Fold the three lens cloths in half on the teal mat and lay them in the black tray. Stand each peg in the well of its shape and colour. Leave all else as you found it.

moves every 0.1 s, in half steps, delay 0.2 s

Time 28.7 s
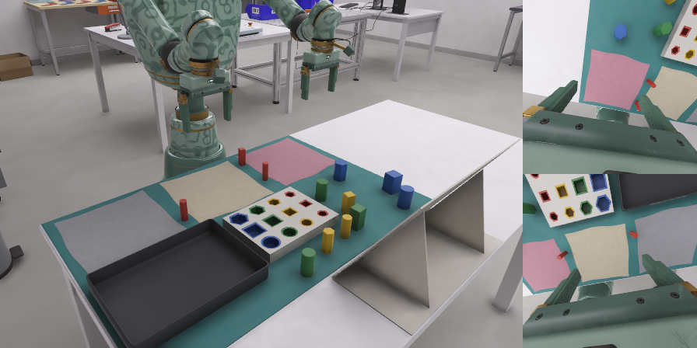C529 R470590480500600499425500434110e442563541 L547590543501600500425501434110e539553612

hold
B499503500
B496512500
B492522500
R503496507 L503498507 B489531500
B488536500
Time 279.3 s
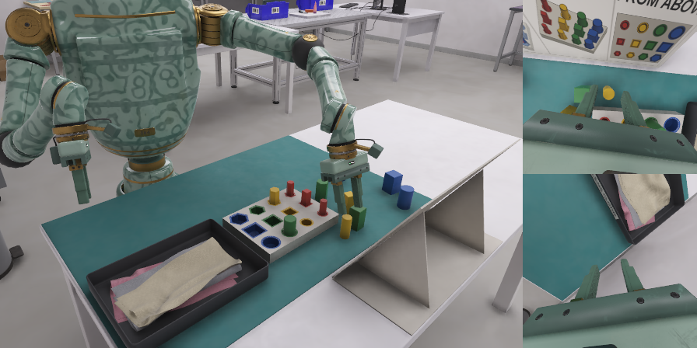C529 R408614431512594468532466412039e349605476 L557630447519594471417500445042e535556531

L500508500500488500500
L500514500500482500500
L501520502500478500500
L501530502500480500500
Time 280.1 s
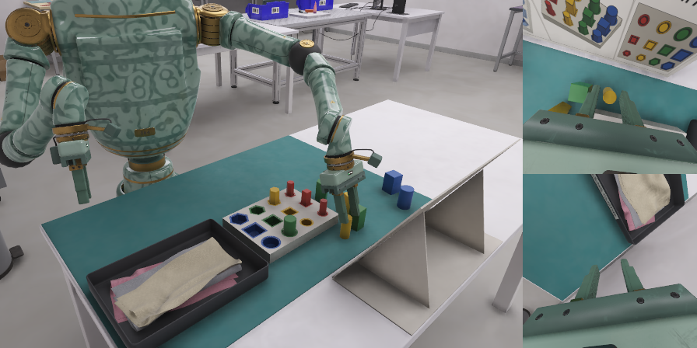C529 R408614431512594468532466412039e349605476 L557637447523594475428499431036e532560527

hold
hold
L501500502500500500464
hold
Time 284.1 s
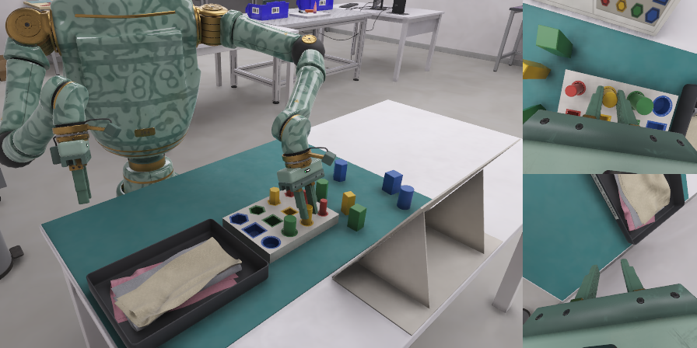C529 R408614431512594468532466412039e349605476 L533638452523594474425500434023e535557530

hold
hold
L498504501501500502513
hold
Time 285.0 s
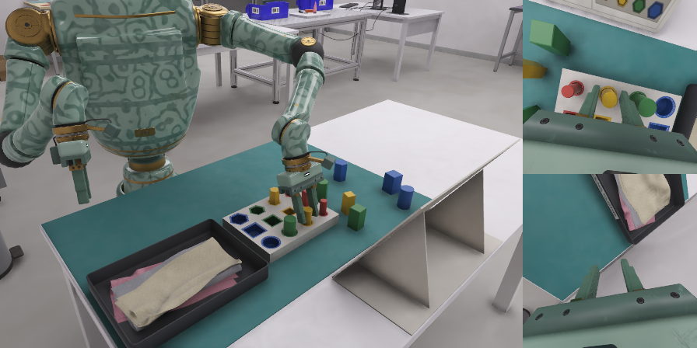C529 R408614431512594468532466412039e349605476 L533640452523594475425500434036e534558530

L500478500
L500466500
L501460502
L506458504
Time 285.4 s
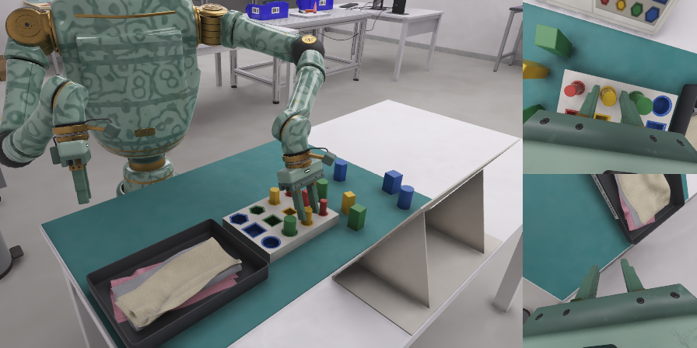C529 R408614431512594468532466412039e349605476 L533637452523594475425500434036e535557530

L514462507500500500506
L543472518499498498500
L571484528497494497506
L585494535497492497500
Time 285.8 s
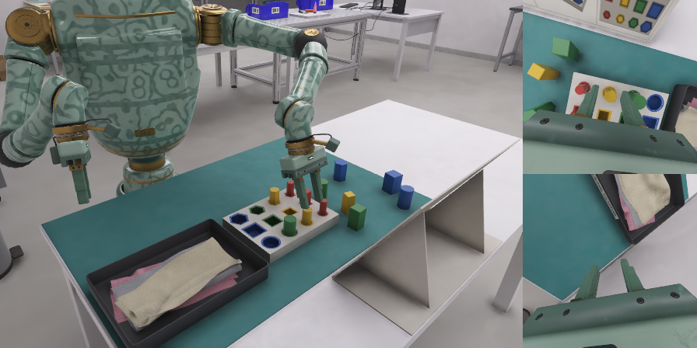C529 R408614431512594468532466412039e349605476 L535628453523594474425500434042e536553533

L589498538497494497500e517494543
L590500537496494495500e514494542
L590500537496494495505e512500536
L590502537496492495500e508502534
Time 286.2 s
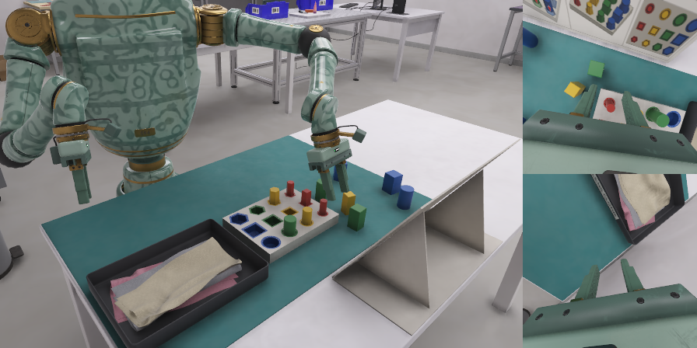C529 R408614432512594468532466412039e349605475 L554627460526593473428500430046e540552541

L590502535496492495503
L588500536496494495500
L589500538496494495503
L590500537496494495500
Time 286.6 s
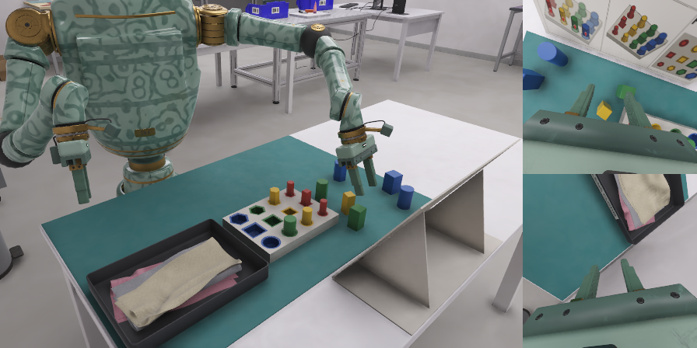C529 R408614431512594468532466412039e349605475 L573628468531591472432500427054e542552548

L590500535496494495500
L586504537498494495500
L582504534498494496500
L567504528497494497500
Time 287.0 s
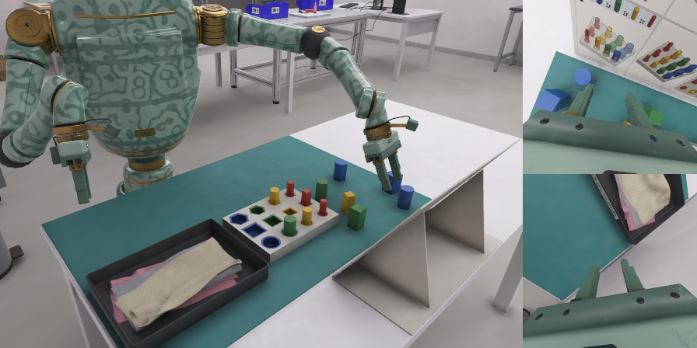C529 R408614431512594468532466412039e349605475 L592628475534589471435500424057e542554552

L546504519
L522502510
hold
L500498500
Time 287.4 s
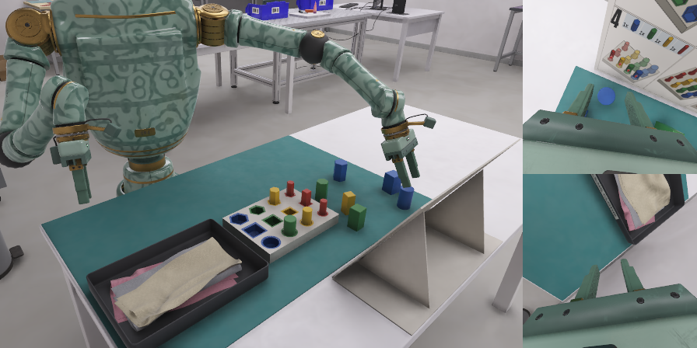C529 R408614432512594468532466412039e349605475 L605630481536588471438500422057e542557550

hold
L500500500
L498506501
L498516501
L498526501
L498532501
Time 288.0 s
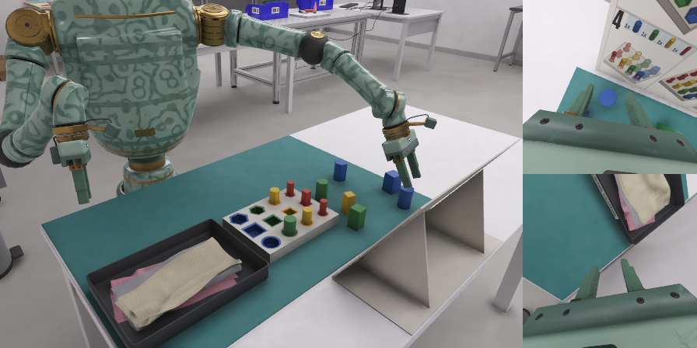C529 R408614431512594468532466412039e349605475 L605630481537588471438500422057e541557549

L498534501
L500532500e493512484
L500524500e494508485
L500516500
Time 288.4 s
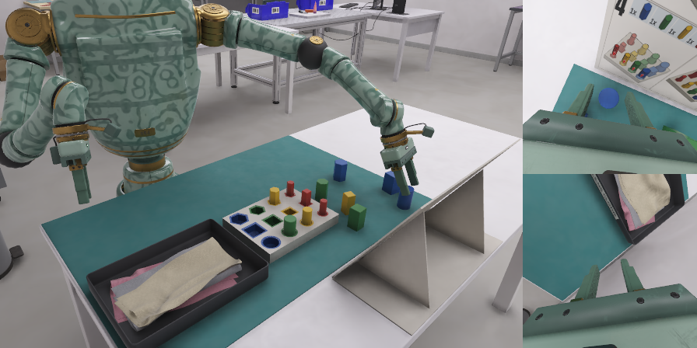C529 R408614431512594468532466412039e349605475 L605637481537588471438500422057e540561547

hold
hold
hold
L500498500500500500460
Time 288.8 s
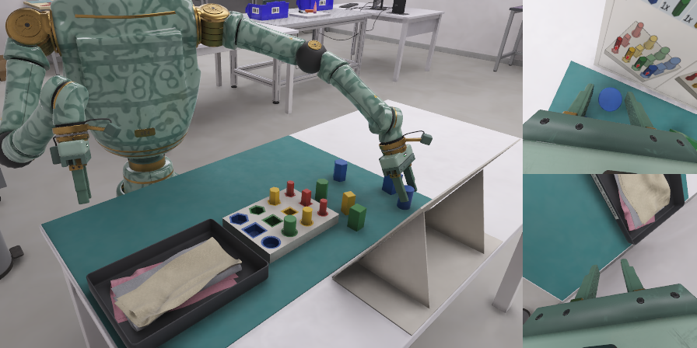C529 R408614431512594468532466412039e349605475 L605641481536588471438500422057e539562545

L500498500500500500460
L498500501500500500460
L499500503500500500490
L499500503500500500490
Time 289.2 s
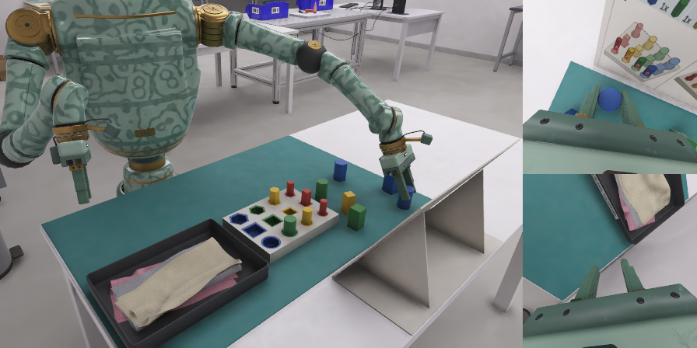C529 R408614431512594468532466412039e349605475 L605641481536588471438500422036e539562545

L501500502500500500490
hold
hold
hold
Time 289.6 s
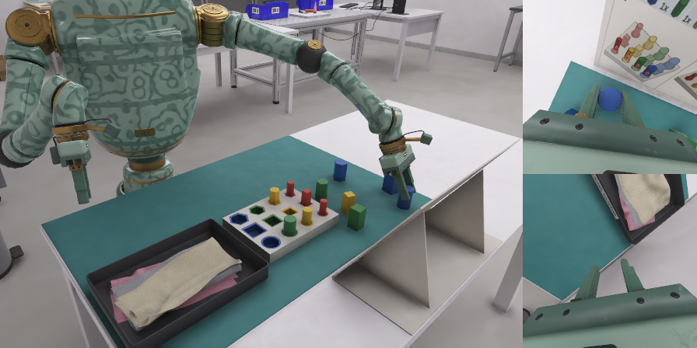C529 R408614431512594468532466412039e349605475 L605641481536588470438500422036e539562545

hold
L498484501
L497466499
L489442494500502500500
L476428491500504500500
L467422484500506500500
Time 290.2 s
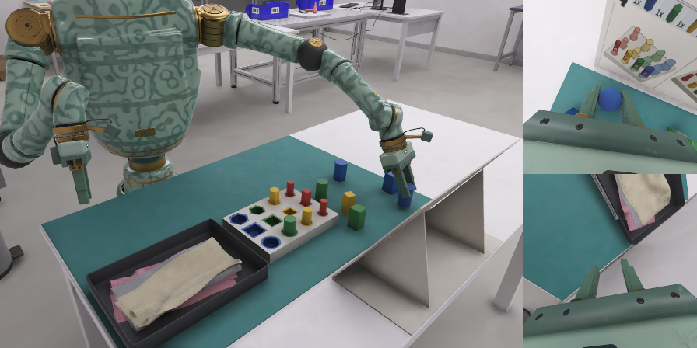C529 R408614431512594468532466412039e349605475 L605638481537588471438500422036e540560546

L455428478500508500500
L441452469500508500500
L424476461501508502500
L415492456501508502500
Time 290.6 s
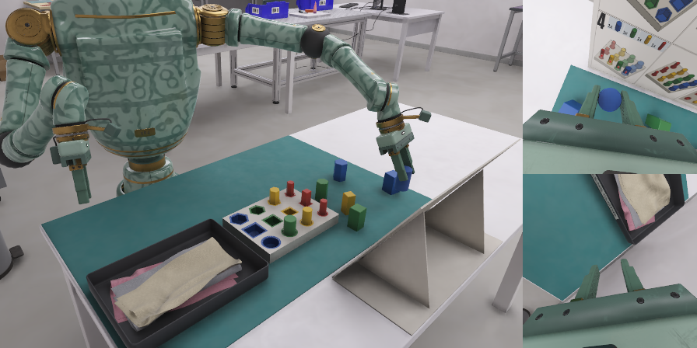C529 R408614431512594468532466412039e349605475 L598623477536588469434500424036e543552553

L415498455500508500500e498490481
L415498455500508500500
L413498457500508500500
L412500458500508500500
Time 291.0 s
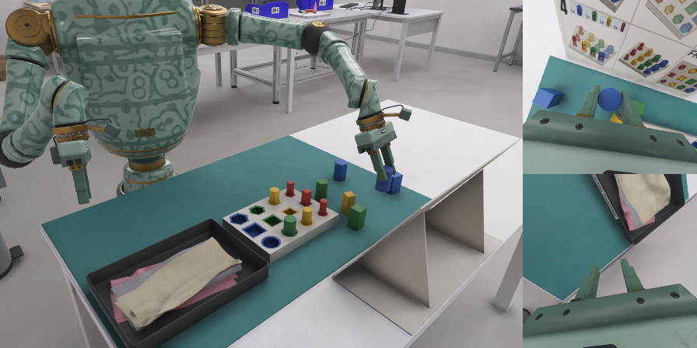C529 R408614431512594468532466412039e349605475 L581620468534588468430500428036e543550552

L413500457498506501500
L413498455499506503500
L413498457501508502500
L413498457500508500500
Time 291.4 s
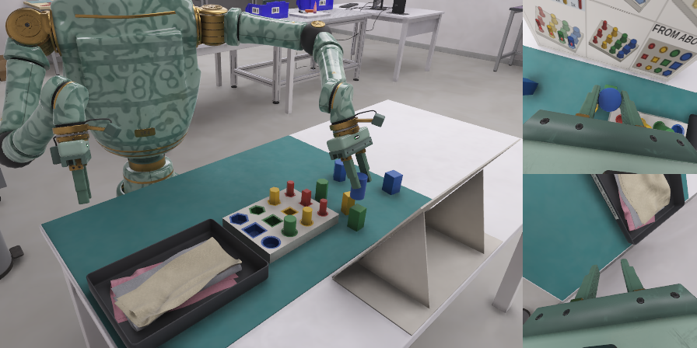C529 R408614431512594468532466412039e349605475 L563620459532588465427500432036e542550547

L413498457500508500500e483496451
L413498457500508500500e479494448
L415498456500508500500
L413498457500508500500
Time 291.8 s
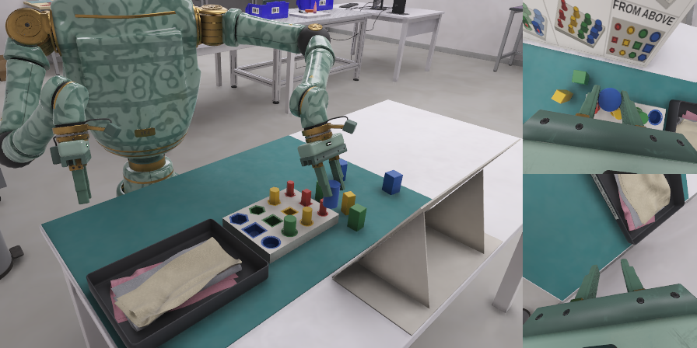C529 R408614431512594468532466412039e349605475 L544620449530588464423500436036e539550537

L413500457500508500500
L416506458500508500500
L422516462500508500500
L436532469498506501500
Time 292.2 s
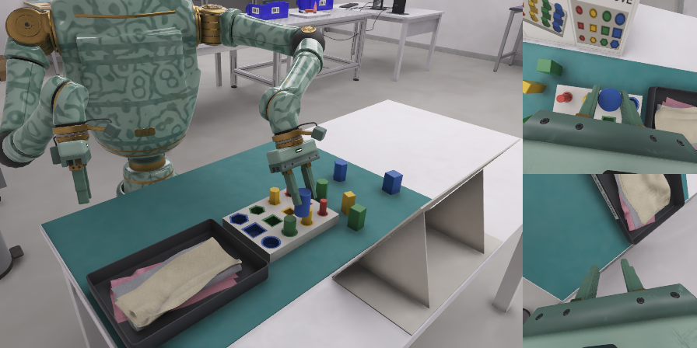C529 R408614431512594468532466412039e349605476 L526620440528588462420500441036e533551526

L453546477498504501500e469522464
L470544487
L483530492500502500500
L493514499
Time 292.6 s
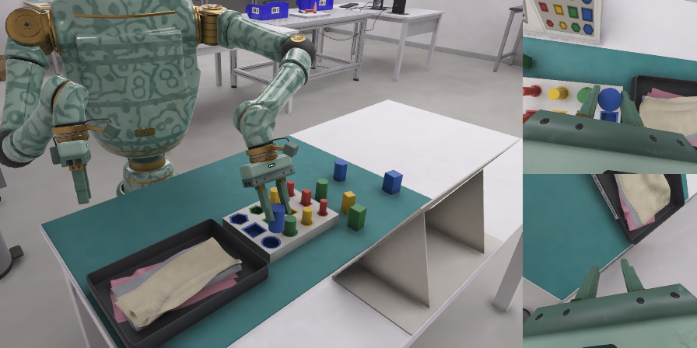C529 R408614431512594468532466412039e349605476 L513627433526588461417500444036e526555516

hold
hold
L500498500
hold
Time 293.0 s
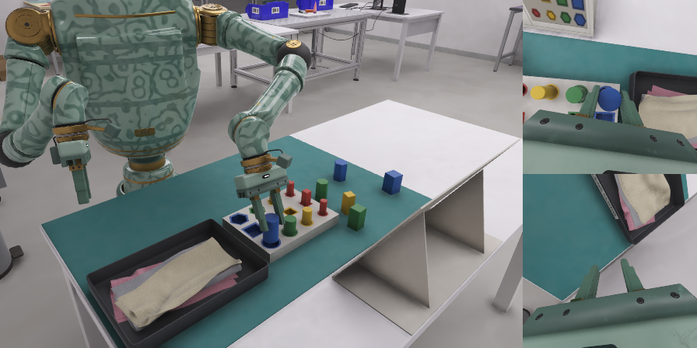C529 R408614431512594468532466412039e349605476 L510631432526588461417500445036e524557515

L501502502
L502506504
L501508502
L498508501
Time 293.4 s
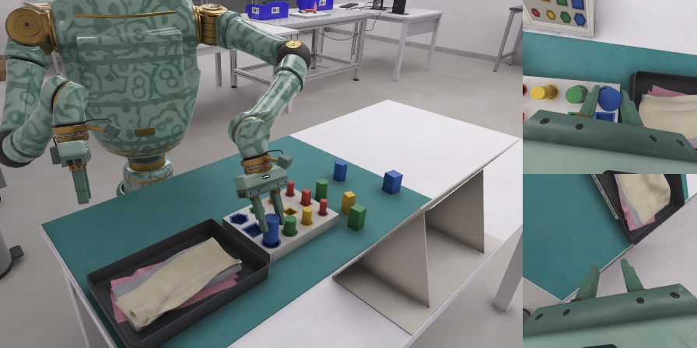C529 R408614431512594468532466412039e349605476 L511632432526588461417500445036e524557514

L498508501
L501508502
L501508502
L499506503
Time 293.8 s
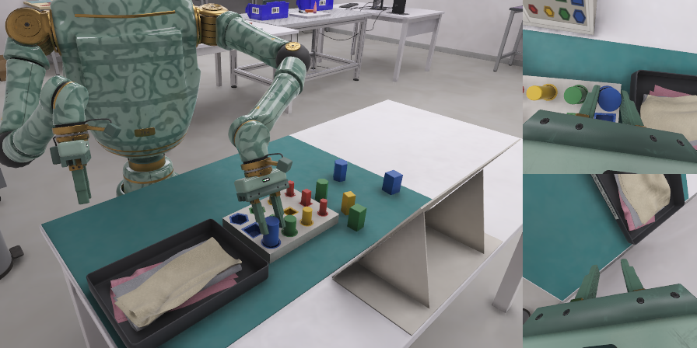C529 R408614431512594468532466412039e349605476 L511634432526588461417500445036e523558514

hold
hold
hold
L499506503
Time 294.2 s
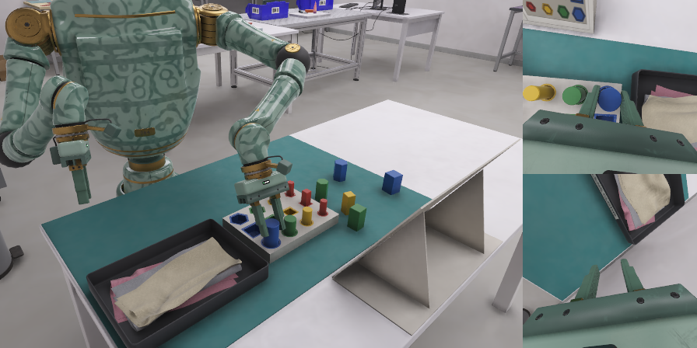C529 R408614431512594468532466412039e349605476 L511635432526588461417500445036e523559514

L499512503
L499514503
L498514501
L498512501
L499506503
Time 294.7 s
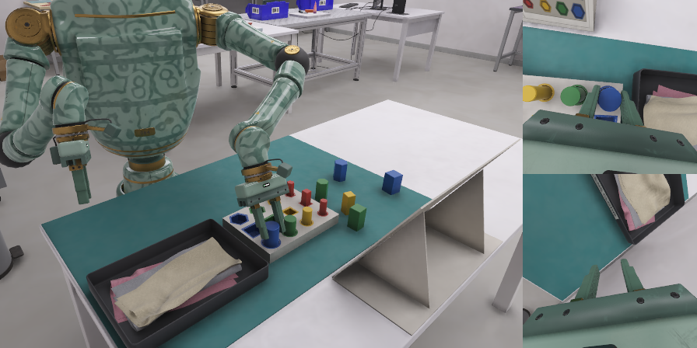C529 R408614431512594468532466412039e349605476 L511637432526588461417500445036e523560514

L499502503
hold
hold
L501502502500500500510
hold
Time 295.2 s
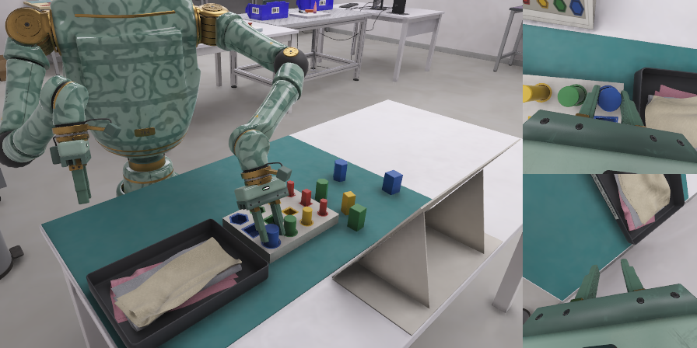C529 R408614431512594468532466412039e349605476 L511639432526588461417500445036e522561514

hold
hold
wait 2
L498488501
L498478501
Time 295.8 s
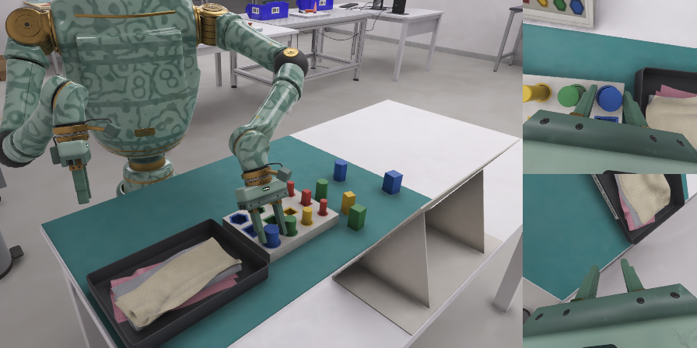C529 R408614431512594468532466412039e349605476 L511639432526588461417500445046e522562514

L500466500
L501460502
L504458505
L511462510501500502503
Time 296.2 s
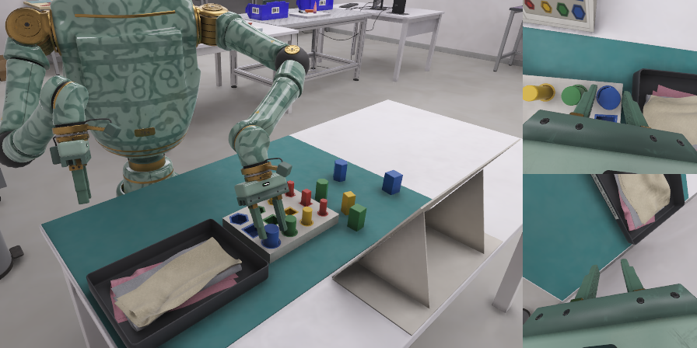C529 R408614431512594468532466412039e349605476 L511635432526588461417500445046e523560514

L534474527e527478527
L559486544503502501500e540480546
L570494555
L573496557503500503500
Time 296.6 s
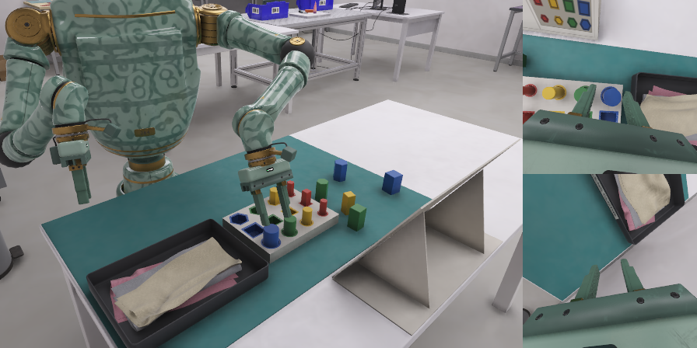C529 R408614431512594468532466412039e349605476 L514628434526588461417500445049e527555518

L573498557503500503500
L573502557503500503503
L573502557503502501500
L575502557503502501500
